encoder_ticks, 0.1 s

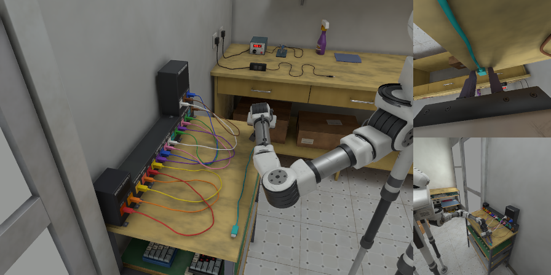R joints -41 71 93 120 -83 -52 16, 628 -305 16, 0 -72 -69, 100 0 1, 27. Torso joints 574. Base. Camera 525 847 721, 25 -79 -56, -96 -29 -2
1576,2857,3101,3411,1101,1453,2226,27,574,0,0,2048

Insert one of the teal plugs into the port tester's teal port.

1576,2857,3101,3411,1101,1454,2226,0,574,0,0,2048
